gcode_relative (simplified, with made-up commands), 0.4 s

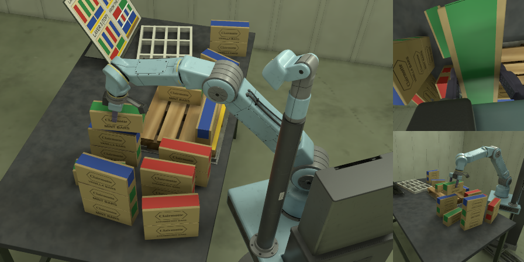R 421 537 983, 7 16 -99, 91 -41 0, 57. Base. Camera -735 663 2072, 66 -24 -71, -31 -95 3

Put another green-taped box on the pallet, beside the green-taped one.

G91 G1 X46.9 Y-78.7 Z3.9 A-0.2 B-0.2 C-2.3 S47.6
